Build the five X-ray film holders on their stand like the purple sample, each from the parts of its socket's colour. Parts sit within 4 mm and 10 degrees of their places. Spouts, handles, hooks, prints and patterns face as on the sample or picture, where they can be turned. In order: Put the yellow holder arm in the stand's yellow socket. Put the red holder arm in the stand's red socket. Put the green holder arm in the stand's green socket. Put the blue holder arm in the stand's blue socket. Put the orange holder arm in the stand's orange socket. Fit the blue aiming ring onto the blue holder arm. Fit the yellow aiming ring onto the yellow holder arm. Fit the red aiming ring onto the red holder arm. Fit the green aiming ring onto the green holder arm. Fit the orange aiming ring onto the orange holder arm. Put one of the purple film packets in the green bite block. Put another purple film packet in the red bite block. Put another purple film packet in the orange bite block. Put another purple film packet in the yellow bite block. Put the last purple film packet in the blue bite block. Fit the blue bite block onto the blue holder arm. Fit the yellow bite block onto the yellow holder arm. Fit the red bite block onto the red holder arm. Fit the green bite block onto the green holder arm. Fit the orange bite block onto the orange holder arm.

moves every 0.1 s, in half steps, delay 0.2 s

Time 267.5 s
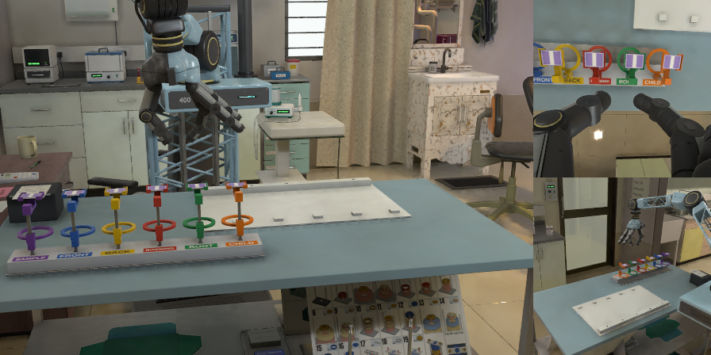C516 R452565558504598518599494516028t500473675i530625657m500525678r470623659e412480654

hold
Rr500503497
R502500500
R516508504496500500500
R533520508494500499500
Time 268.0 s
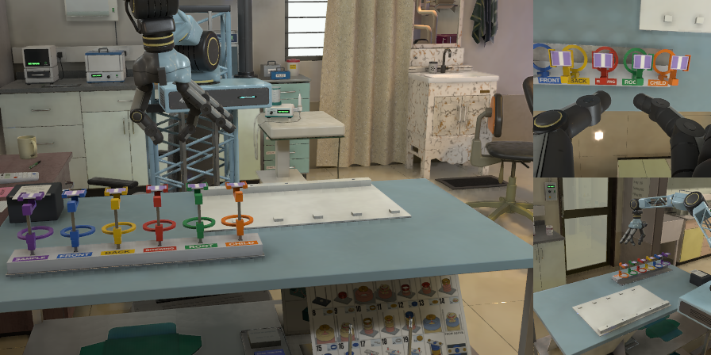C516 R450566557503598518599494516028t500473676i530625657m500525678r470622659e412480654

R561536513492500501500
R581550515488500501500
R597562516486500500500
R599566519486500500500
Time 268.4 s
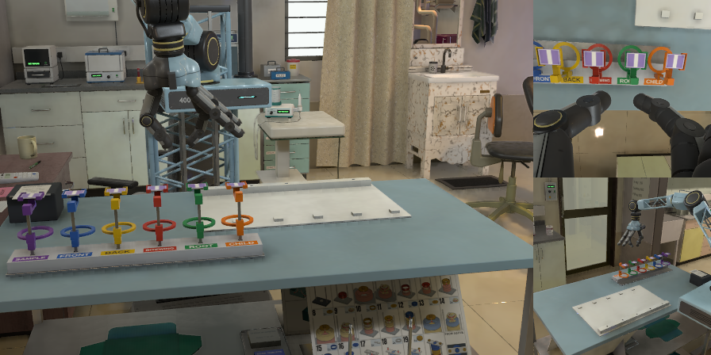C516 R457570559503599514599495516028t500473676i530625657m500525678r470622659e414478654

R595570518486500500500e529502493
R583568517486500498500
R555558512490500499500
R532544505
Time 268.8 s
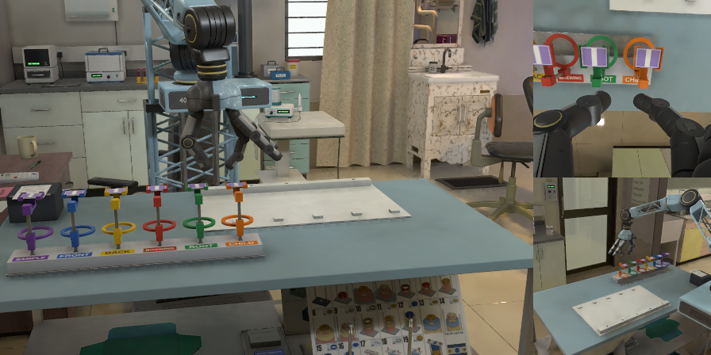C516 R479586562502600504599498516028t500473676i530625657m500525678r470622659e422478653

R512526501
hold
hold
hold
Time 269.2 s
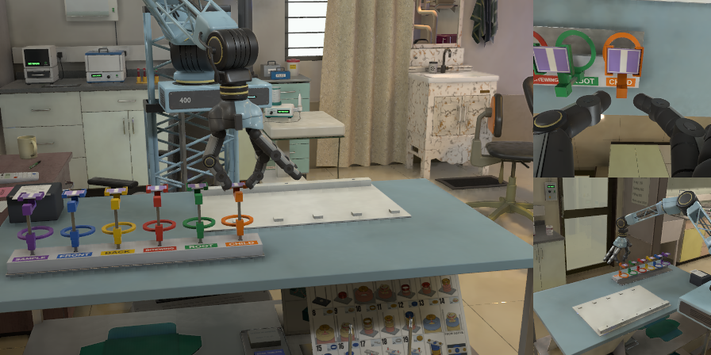C516 R485593563502600501599498516028t500473676i530625657m500525678r470622659e424479652

R502508500494498499500
R502518498490498499500
R500522500
R500522500
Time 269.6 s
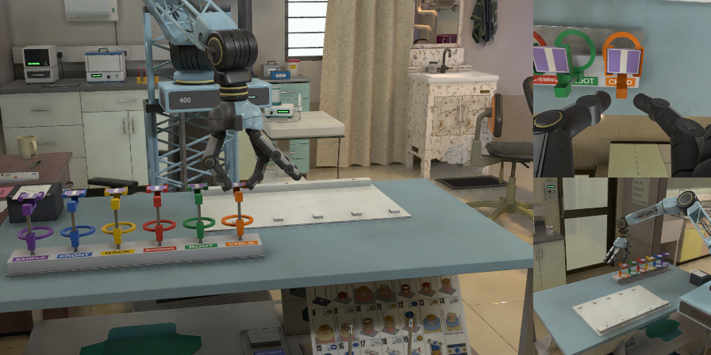C516 R485595563502600498599498517028t500473675i530625657m500525678r470622659e424478652

R500518500
R500512500
R500506500
hold
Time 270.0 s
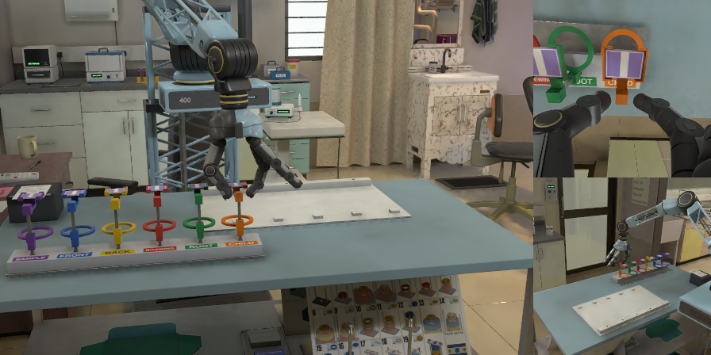C516 R485598563503600496599498517028t500473676i530625657m500525678r470622659e424480652

hold
hold
R500500500t500503500m500496500r500502498
R500502500t500506500m500493500
Rt500509501
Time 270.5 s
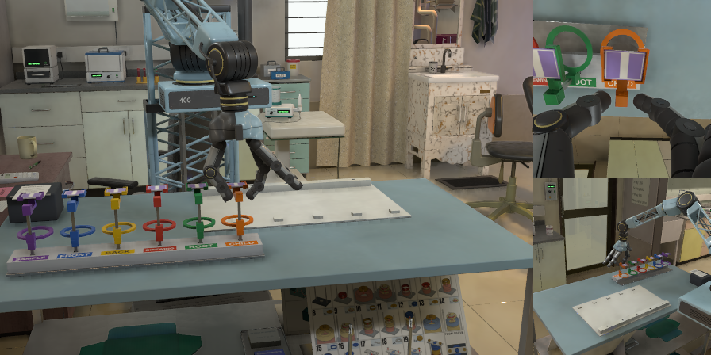C516 R485599563503600496599498517027t500474675i530625657m500524678r470622659e424480651

Rt500504501m500494500
Rt500505500m500494500
R500500500502500500500t500503499m500496499
R500502498510500501500t500510496i500497502m500485494r500501499
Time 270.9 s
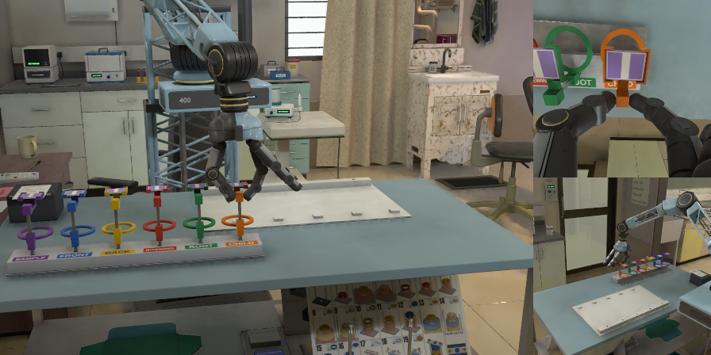C516 R485600563503600496599498517015t500480676i530625657m500518678r470621660e424480651

R500504498518500502500t500517493i500493506m500475488r500497503
R500506496524500503500t500517493i500492506r500493506
R500506496524500503500i500492506r500492506
R500506498516500502500i500492506r500492506
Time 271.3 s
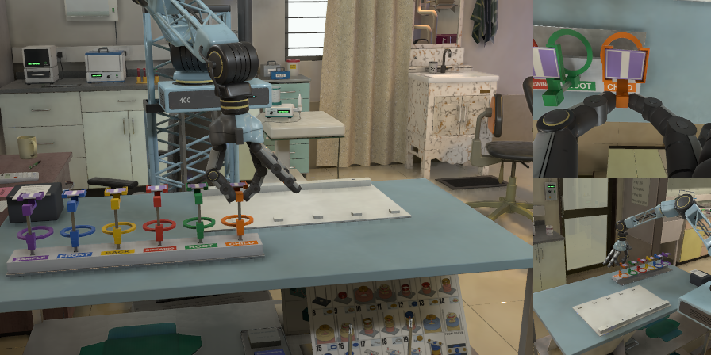C516 R485600563502600505599497517010t500482675i530620661m500515678r470619662e425484649

R500506500t500515494i500492505r500493505
Ri500492505r500493504
Ri500492505r500495503
R500506500i500492505r500496502
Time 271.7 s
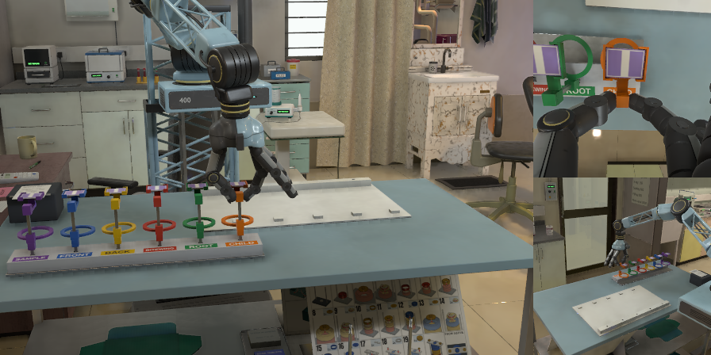C516 R485600563501599514599497517010t500482675i530610668m500516678r470610669e428491646

Ri500492505r500494503
Ri500492504
R498504502r500494503
R498502502500498498500r500494503
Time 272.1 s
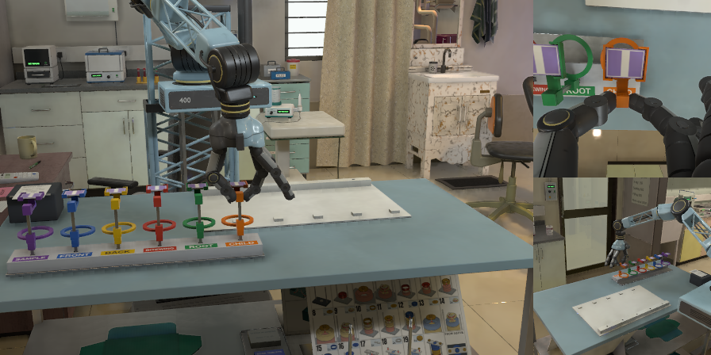C516 R485600563501599514599497516010t500482675i530600674m500516678r470602673e429491646

R498504500i500497501
R498506500502500498500
R500506500502500498500r500497501
hold
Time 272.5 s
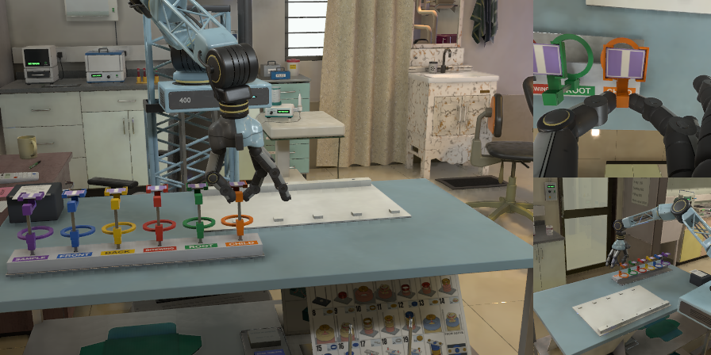C516 R485600563502599514598496517010t500482675i530596676m500516678r470597675e428491646

hold
R500502502t500511496m500482493
R500498502t500504499m500494498
Rt500499500m500501500r500501500
R498498500
